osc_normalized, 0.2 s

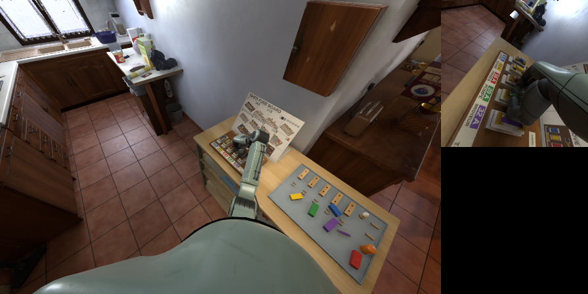R 703 104 874, 0 0 -100, 68 74 1, 1, tips 23 40 129, 25 65 130, 8 54 75, -13 52 67. Base. Camera 103 25 1614, 62 21 -76, 32 -95 0

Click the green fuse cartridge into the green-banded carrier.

[-0.005, -0.009, 0.011, 0.000, 0.000, 0.000, 0.98, 0.000, -0.015, 0.003, -0.003, 0.014, 0.002, 0.000, 0.000, 0.000, 0.000, 0.000, 0.000, 0.000, 0.000, 0.000]
